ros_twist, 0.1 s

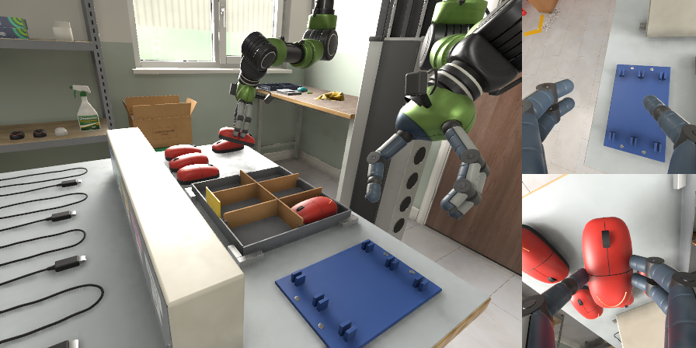R 414 -156 97, 25 8 -96, 28 95 15, 44, tips 0 -30 144, 12 30 146, -12 31 146. L 469 425 173, 58 30 -76, 10 -95 -30, 79, tips 0 49 146, 12 -48 146, -12 -48 147. Camera 792 585 333, -49 -77 -41, -85 52 4

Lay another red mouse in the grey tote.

right_twist: {linear: {x: -0.007, y: 0.124, z: 0.044}, angular: {x: 0.71, y: -0.28, z: -1.07}}
right_gripper: {position: 0.029}
right_thumb: {thumb_x: 0.000, thumb_y: 0.000, thumb_z: 0.000}
right_index: {index_x: 0.000, index_y: 0.000, index_z: 0.000}
right_middle: {middle_x: 0.000, middle_y: 0.000, middle_z: 0.000}
left_twist: {linear: {x: 0.005, y: 0.001, z: -0.003}, angular: {x: 0.00, y: 0.00, z: 0.00}}
left_gripper: {position: 0.080}
left_thumb: {thumb_x: 0.000, thumb_y: 0.000, thumb_z: 0.000}
left_index: {index_x: 0.000, index_y: 0.000, index_z: 0.000}
left_middle: {middle_x: 0.000, middle_y: 0.000, middle_z: 0.000}
